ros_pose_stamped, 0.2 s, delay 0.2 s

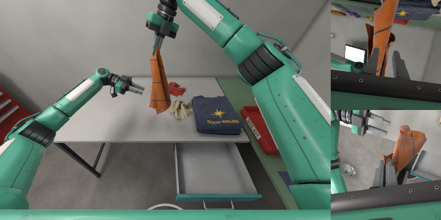R 666 47 1280, -13 35 -93, 34 -86 -38, 2. L 679 132 1076, -16 -94 -30, 99 -16 0, 27. Base. Head 0 45. Camera 138 2 1469, 70 0 -71, 0 -100 0
right_pose: {position: {x: 0.6660, y: 0.0467, z: 1.2803}, orientation: {x: -0.965, y: -0.180, z: 0.034, w: 0.189}}
right_gripper: {position: 0.0019}
left_pose: {position: {x: 0.6785, y: 0.1322, z: 1.0765}, orientation: {x: 0.615, y: 0.522, z: -0.452, w: 0.381}}
left_gripper: {position: 0.0267}
base: {forward: 0.0000, left: 0.0000, turn_left: 0.000}
head: {pan: 0.001, tilt: 0.785}

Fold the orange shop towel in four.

right_pose: {position: {x: 0.6659, y: 0.0467, z: 1.2804}, orientation: {x: -0.965, y: -0.181, z: 0.033, w: 0.188}}
right_gripper: {position: 0.0003}
left_pose: {position: {x: 0.6786, y: 0.1322, z: 1.0764}, orientation: {x: 0.615, y: 0.522, z: -0.452, w: 0.381}}
base: {forward: -0.0001, left: 0.0000, turn_left: 0.000}
head: {pan: 0.001, tilt: 0.786}
